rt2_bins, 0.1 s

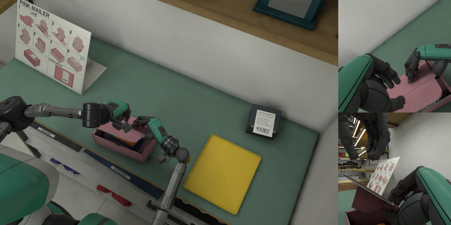R 518 -63 137, -9 89 -45, 64 40 66, 10, tips 14 28 123, 20 52 125, 4 53 125, -12 51 121, -28 49 109. L 473 -47 231, 1 0 -100, -100 2 -1, 22, tips 15 -28 124, 21 -65 125, 4 -65 125, -12 -66 122, -27 -68 109. Base. Camera 2 -426 1208, 50 21 -84, 40 -91 1

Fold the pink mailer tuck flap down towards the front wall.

0 128 128 129 128 130 128 255 128 128 128 128 128 128 128 128 128 128 128 128 128 128 128 125 127 125 128 129 129 219 128 126 128 128 130 128 128 130 128 128 130 128 128 130 128 128 128 128
